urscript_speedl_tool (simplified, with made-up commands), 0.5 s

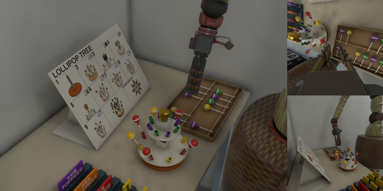R 172 631 911, -20 92 -33, 25 38 89, 32. Base. Camera 788, 0 59 81, 100 0 0

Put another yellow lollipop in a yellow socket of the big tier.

speedl(in_tool([-0.069, 0.095, 0.013, -0.23, -0.59, 0.30]), a=5)
rq_move(193)
set_base([0.000, 0.000, 0.000])
